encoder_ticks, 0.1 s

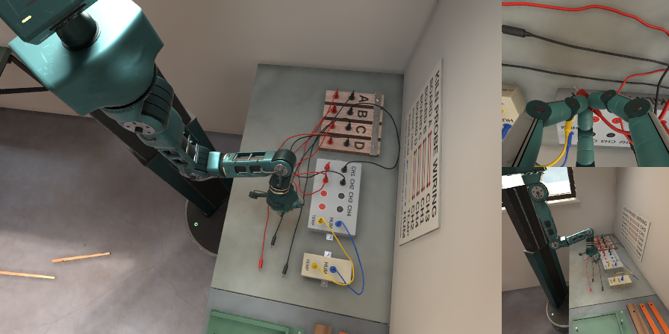R joints -39 -5 107 -37 -109 -65, 343 131 107, 19 13 -97, -16 98 10, 3, tips 0 -5 150, 10 6 151, -10 6 151. Torso joints 825. Base. Camera 550 -42 1247, -33 15 -93, 70 70 -14
1601,1992,3271,1632,812,1308,3,0,-5,150,10,6,151,-10,6,151,825,0,0,2048

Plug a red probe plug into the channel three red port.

1663,2025,3277,1785,852,1316,23,0,-2,149,-24,-14,118,25,-14,118,825,0,0,2048
